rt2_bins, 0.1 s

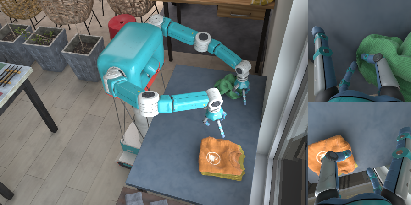R 575 -228 185, 2 16 -99, 76 64 12, 56, tips 0 -34 123, 96 0 108, 0 35 123, -96 0 108. L 634 161 16, 5 1 -100, -89 -45 -5, 17, tips 0 14 123, 92 0 112, 0 -17 124, -97 0 108. Base. Camera 791 -1125 1369, -35 57 -74, 91 41 -12

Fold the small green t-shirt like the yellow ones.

0 128 128 128 128 128 128 142 128 128 128 128 128 128 128 128 128 128 128 128 128 128 128 128 128 128 238 128 127 128 128 128 128 128 129 128 128 128 128 128 128 128
